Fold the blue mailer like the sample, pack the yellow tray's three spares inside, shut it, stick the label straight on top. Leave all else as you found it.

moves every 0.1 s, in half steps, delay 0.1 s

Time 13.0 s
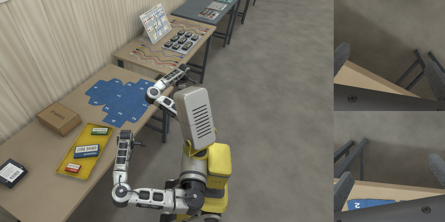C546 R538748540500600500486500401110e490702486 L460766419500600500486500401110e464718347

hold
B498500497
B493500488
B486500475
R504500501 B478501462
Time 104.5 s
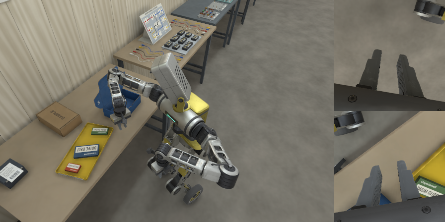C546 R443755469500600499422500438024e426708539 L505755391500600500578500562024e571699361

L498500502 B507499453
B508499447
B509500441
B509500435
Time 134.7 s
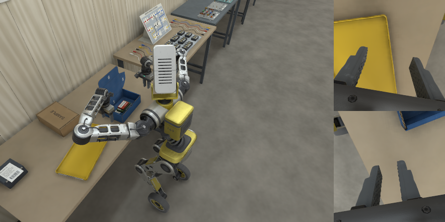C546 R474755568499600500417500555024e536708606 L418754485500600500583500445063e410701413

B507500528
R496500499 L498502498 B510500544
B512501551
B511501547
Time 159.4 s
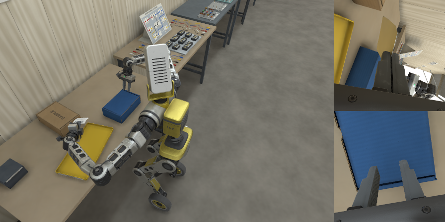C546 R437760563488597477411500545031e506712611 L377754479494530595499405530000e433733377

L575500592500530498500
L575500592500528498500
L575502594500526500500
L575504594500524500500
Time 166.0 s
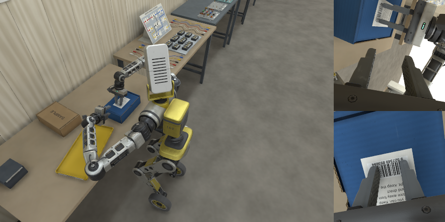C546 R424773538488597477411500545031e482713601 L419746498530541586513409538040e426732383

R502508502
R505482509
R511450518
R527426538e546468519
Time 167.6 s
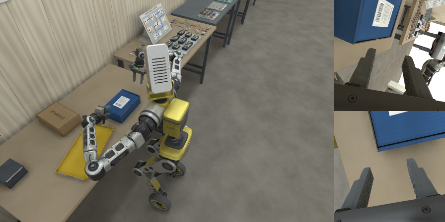C546 R457748573488596477411500546051e528715612 L419746498530541586513409538040e426732383

hold
hold
L500498498
hold
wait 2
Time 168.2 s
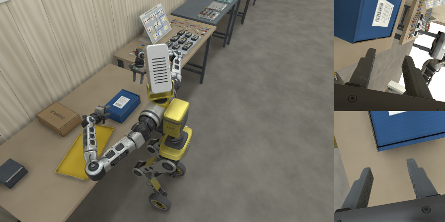C546 R457749573488596477411500546051e528715612 L419746498530541586513409538040e426732383

hold
hold
hold
hold
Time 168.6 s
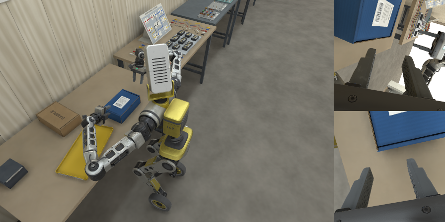C546 R457749573488596477411500546051e528715613 L419746498530541586513409538040e426732383

hold
hold
hold
hold
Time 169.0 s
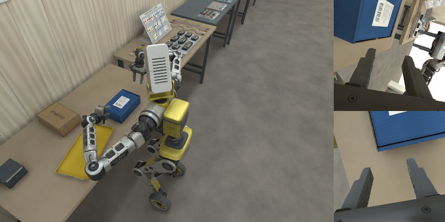C546 R457749573488596477411500546051e528715613 L419746498530541586513409538040e426732383

done
